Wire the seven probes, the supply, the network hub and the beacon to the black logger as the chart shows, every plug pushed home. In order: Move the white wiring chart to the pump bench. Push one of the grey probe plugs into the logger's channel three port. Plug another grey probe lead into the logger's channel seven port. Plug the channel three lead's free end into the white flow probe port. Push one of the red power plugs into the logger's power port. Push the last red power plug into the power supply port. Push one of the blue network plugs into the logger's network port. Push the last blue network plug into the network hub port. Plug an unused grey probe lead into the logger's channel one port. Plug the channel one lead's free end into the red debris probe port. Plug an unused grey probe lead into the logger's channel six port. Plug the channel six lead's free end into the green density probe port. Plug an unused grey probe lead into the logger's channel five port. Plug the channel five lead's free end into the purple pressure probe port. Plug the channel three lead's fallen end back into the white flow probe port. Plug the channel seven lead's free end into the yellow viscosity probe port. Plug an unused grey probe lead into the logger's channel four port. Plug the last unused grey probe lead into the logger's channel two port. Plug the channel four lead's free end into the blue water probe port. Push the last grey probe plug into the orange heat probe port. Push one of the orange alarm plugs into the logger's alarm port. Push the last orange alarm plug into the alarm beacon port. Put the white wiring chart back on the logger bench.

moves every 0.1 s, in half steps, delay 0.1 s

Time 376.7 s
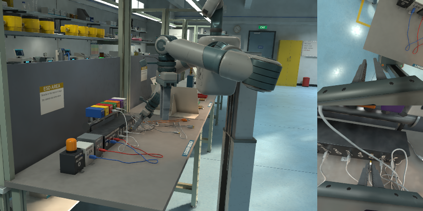C511 R461639719445582515527500596013e520546783 L506565509500600500478500598027e578516468

R477498508
R479498508501500502500
R479498506
R475498509
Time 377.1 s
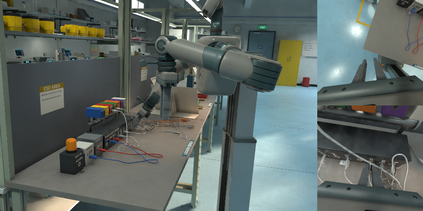C511 R457639720446583515527500596013e519545782 L506565509500600500478500598027e578516468

R474498509
R475498509
hold
hold
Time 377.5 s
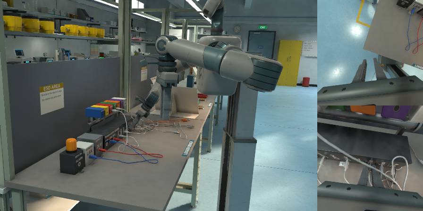C511 R456639721447583515527500596013e518545782 L506565508500600500478500598027e578516468

R489498505
R495498504501500504514
R497498503
hold
hold
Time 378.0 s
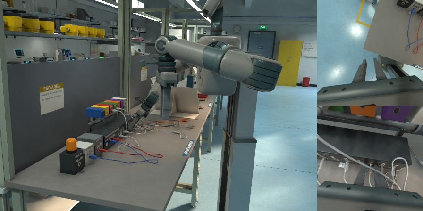C511 R454639721446583515527500596027e518545782 L506565509500600500478500598027e578516468

hold
hold
hold
hold
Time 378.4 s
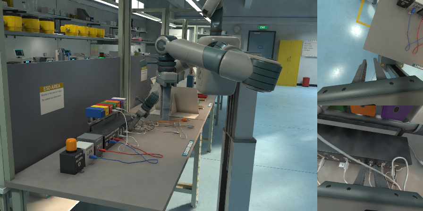C511 R455639721445582515527500596027e518545782 L506565509500600500478500598027e578516468

hold
hold
R512482497e497490503
R525464493e500484506
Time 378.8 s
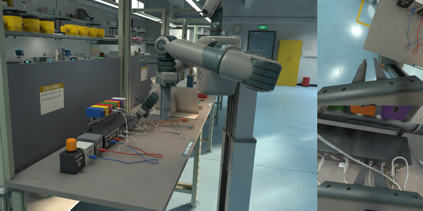C511 R455639721445582515527500596027e519545782 L506565509500600500478500598027e578516468

R545450490499500496500
R562448483497500490500
R591450475494500479500
R614454471491502467500
